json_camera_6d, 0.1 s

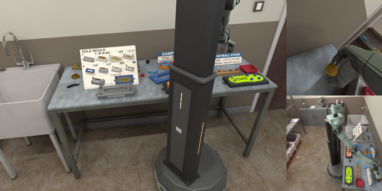R 767 -388 1871, 4 83 56, 87 -30 38, 49, tips 19 19 149, 30 91 150, 8 85 150, -13 50 68. Base. Camera 825, -4 -82 -57
{"arm": {"position": [0.767, -0.388, 1.871], "rotation": [-0.487, -0.477, 0.732, 0.872, -0.302, 0.384], "gripper": 0.049, "thumb": [0.019, 0.019, 0.149], "index": [0.030, 0.091, 0.150], "middle": [0.008, 0.085, 0.150], "ring": [-0.013, 0.050, 0.068]}, "base": [0.000, 0.000, 0.000]}

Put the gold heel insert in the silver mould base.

{"arm": {"position": [0.755, -0.418, 1.841], "rotation": [-0.433, -0.495, 0.753, 0.900, -0.273, 0.339], "gripper": 0.035, "thumb": [0.022, 0.051, 0.142], "index": [0.029, 0.075, 0.147], "middle": [0.007, 0.069, 0.145], "ring": [-0.013, 0.051, 0.067]}, "base": [0.000, 0.000, 0.000]}
